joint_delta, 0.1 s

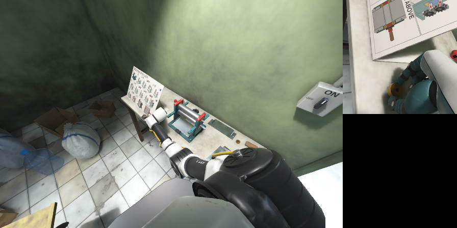R joints 25 1 65 -17 -58 30, 581 -286 18, 0 0 -100, 90 -44 0, 10, tips 15 30 124, 15 66 125, 6 43 69, -10 40 61, -21 40 55. Torso joints 448. Base. Head -34 47. Camera 58 -48 720, 56 -38 -73, -56 -83 0

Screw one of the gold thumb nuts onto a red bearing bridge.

R500500502501498499490t501510497i502491497m500500498r500500498l500500498 B500500500 E501500
